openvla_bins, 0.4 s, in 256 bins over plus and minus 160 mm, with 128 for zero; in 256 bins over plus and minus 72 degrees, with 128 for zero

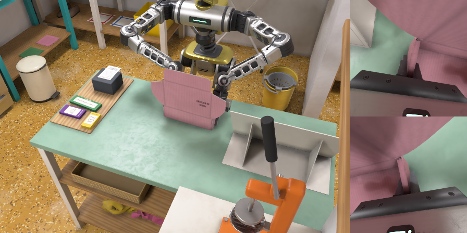R -37 -37 1551, -16 93 33, -91 -27 32, 9. L 183 27 1478, -16 93 34, -91 -27 32, 9. Base. Camera 1062, -2 -72 -69

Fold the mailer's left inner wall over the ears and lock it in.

135 129 124 128 128 128 65 134 130 123 128 128 128 65 128 128 128
